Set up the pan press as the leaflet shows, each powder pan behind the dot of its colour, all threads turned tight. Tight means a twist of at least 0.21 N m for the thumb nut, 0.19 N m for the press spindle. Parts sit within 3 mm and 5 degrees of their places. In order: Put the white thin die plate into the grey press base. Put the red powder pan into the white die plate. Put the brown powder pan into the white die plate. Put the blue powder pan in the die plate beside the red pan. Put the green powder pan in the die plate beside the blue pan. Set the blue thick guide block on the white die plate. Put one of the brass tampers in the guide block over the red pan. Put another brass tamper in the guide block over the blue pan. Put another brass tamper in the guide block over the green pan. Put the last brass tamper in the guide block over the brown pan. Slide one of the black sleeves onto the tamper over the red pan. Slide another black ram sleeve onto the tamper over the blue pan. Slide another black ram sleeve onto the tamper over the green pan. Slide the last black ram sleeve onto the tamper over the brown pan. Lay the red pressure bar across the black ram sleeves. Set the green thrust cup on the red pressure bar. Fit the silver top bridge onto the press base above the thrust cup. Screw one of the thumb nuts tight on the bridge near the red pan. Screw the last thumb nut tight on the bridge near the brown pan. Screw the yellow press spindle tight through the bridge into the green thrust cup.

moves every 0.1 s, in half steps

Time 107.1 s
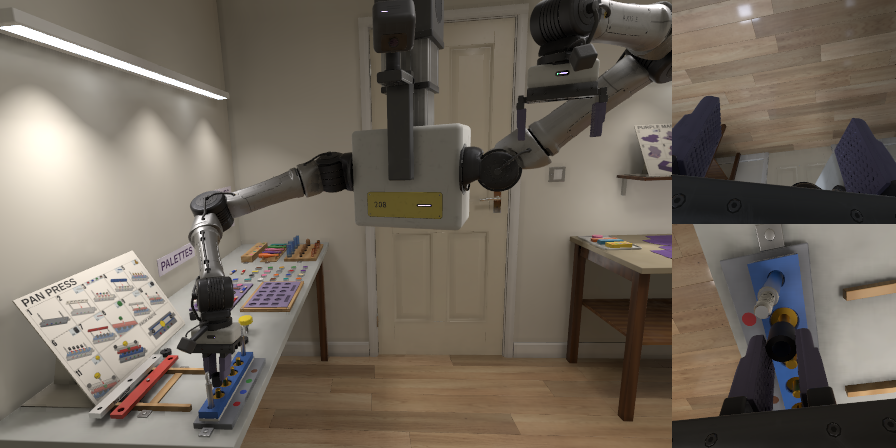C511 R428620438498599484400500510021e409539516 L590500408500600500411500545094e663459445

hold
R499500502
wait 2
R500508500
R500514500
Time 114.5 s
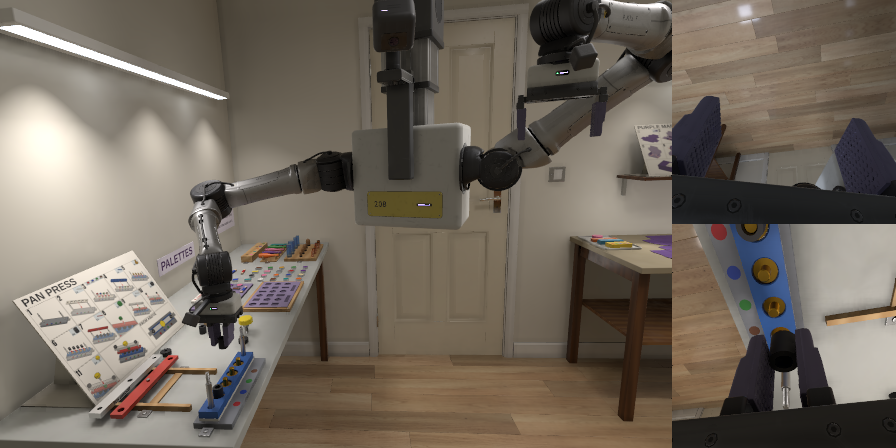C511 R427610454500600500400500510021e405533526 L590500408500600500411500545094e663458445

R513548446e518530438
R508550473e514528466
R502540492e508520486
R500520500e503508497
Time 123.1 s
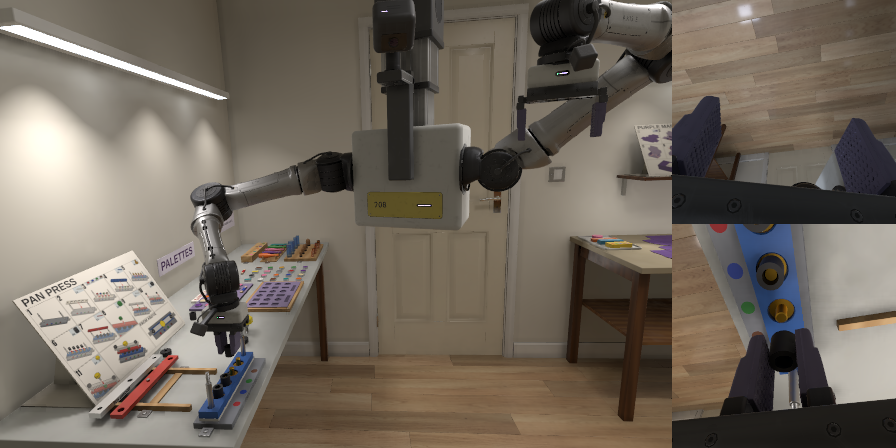C511 R430616457500600500400500510021e406535527 L590500408500600500411500545094e663459445

R501530498e505514489
hold
R500500500
hold
R500500500
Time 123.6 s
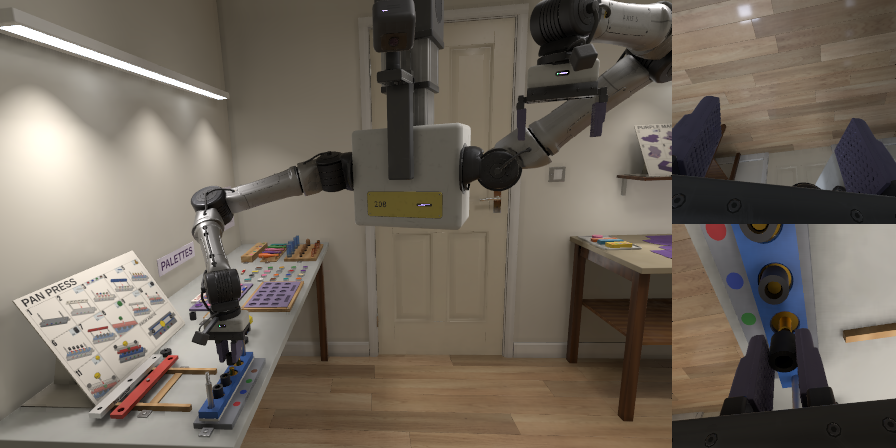C511 R430620456500600500400500510021e406537525 L590500408500600500411500545094e663458445

R500506500
R500514500
R500518500
R500518500
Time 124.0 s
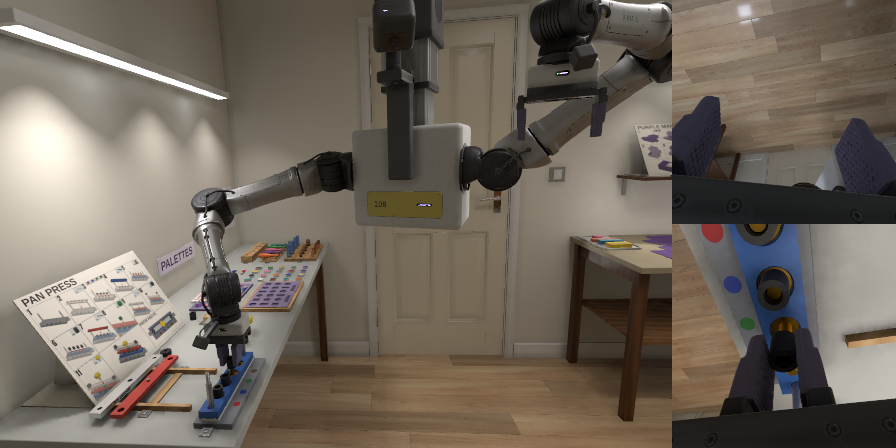C511 R430623456500600500400500510021e407538525 L590500408500600500411500545094e663458445

R499518502
R499520502
R500520500
R501516498
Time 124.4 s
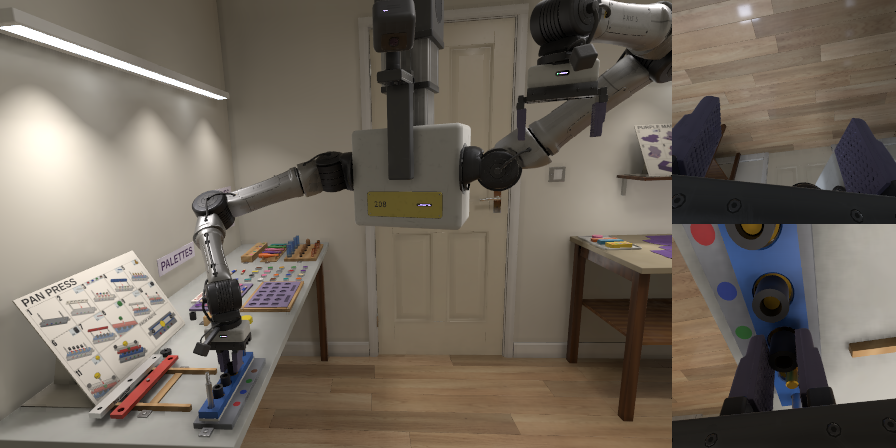C511 R430627456500600500400500510021e407540524 L590500408500600500411500545094e663458445

R500510500
hold
hold
R500500500500500500513
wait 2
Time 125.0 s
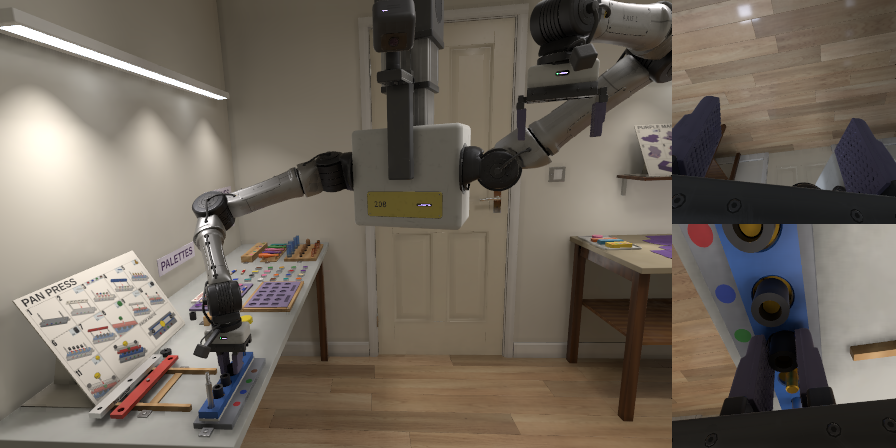C511 R430628457500600500400500510021e407540524 L590500408500600500411500545094e663458445

hold
hold
hold
R500498500
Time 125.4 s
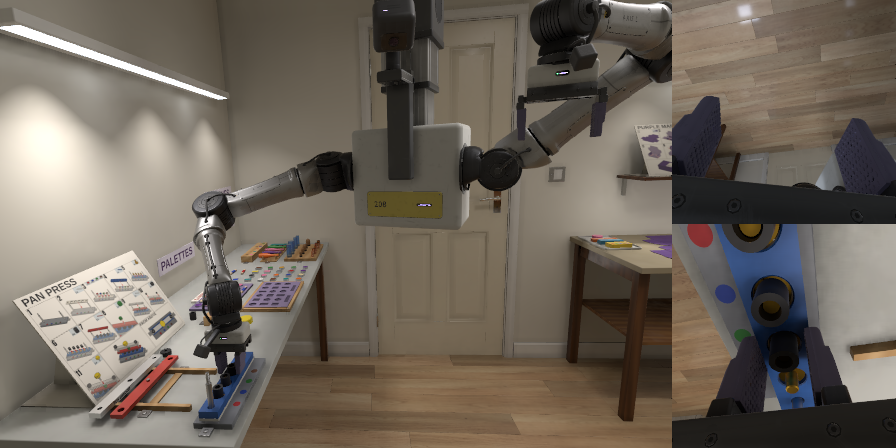C511 R430628457500600500400500510034e407540524 L590500408500600500411500545094e663458445

R500480500
R497458503
R486438519500502500500
R475430537500504500500
